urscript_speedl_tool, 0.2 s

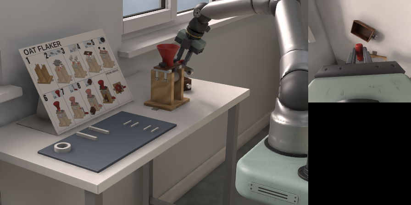R 113 521 1983, -34 92 22, 79 40 -46, 21. Camera 647, 0 33 94, 100 -1 0

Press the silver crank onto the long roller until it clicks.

speedl(in_tool([-0.077, -0.044, 0.011, 0.06, -0.01, 0.15]), a=5)
rq_move(230)
